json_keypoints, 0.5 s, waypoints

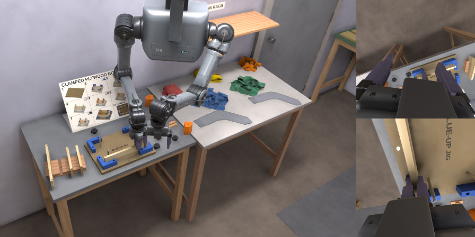R 304 -157 74, 0 0 -100, -84 -55 0, 11. L 532 -54 318, 1 0 -100, 0 -100 0, 94. Base. Camera 1651 -55 1420, -76 6 -64, 0 100 8
{"right": {"points": [304.2, -157.5, 194.1, 316.7, -148.7, 74.1, 290.5, -165.8, 74.2]}, "left": {"points": [531.4, -53.7, 437.8, 532.0, -111.1, 318.0, 531.9, 2.9, 317.6]}, "base": [0.0, 0.0, 0.000]}

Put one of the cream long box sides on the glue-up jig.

{"right": {"points": [304.6, -158.2, 193.2, 322.6, -145.8, 73.3, 287.2, -169.0, 73.1]}, "left": {"points": [531.5, -53.6, 437.9, 532.2, -111.0, 318.1, 532.1, 3.0, 317.7]}, "base": [0.1, -0.1, 0.000]}
